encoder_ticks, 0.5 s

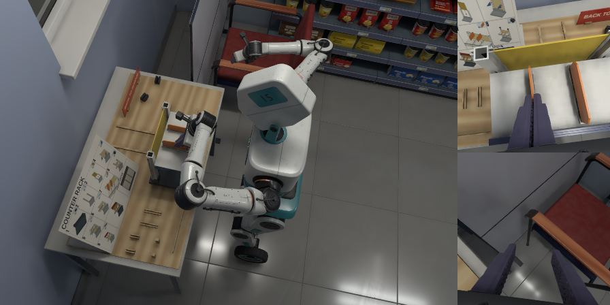R joints 93 120 -99 133 -124 76 72, 284 -572 154, 29 -41 -87, -81 -59 0, 60. L joints 123 21 -99 115 -87 82 95, 434 36 297, 44 1 -90, 2 -100 0, 2. Torso joints 384. Base. Camera 175 748 1792, 3 -43 -90, -98 -20 7
3101,3413,926,3567,638,2912,2872,60,3447,2282,925,3360,1058,2981,3130,2,384,0,0,2048

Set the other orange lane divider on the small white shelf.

3101,3412,926,3566,638,2912,2873,60,3447,2274,901,3416,982,2967,3203,0,384,0,0,2048
